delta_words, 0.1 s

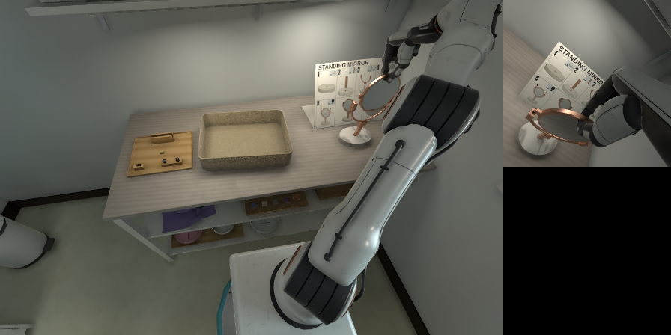R 506 415 734, 10 99 2, -17 -1 99, 0, tips 21 50 176, 24 77 178, 9 64 89, -15 61 79, -31 59 72. Base. Camera 1526, 0 80 60, 100 0 0

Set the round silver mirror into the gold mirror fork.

R left 1 down 7 tipaway 0t502521493i504479491m500499500r500500500l501500501 B500500500
